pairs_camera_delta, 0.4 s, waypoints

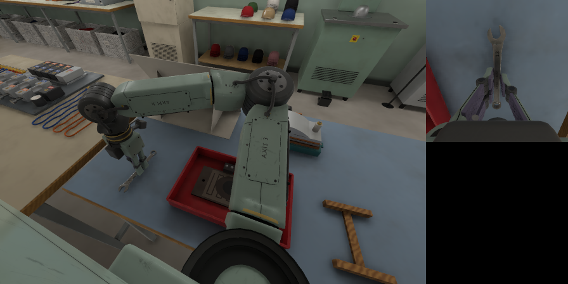R -246 79 539, -1 67 74, -92 -30 26, 13. Base. Head 24 48. Camera 1343, 0 -67 -74

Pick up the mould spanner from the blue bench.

position x=+49 y=-58 z=-59 rotation rx=+0.1 ry=-10.0 rz=-11.3 grip=-13 | base forward=+0 left=+0 turn_left=+0.0
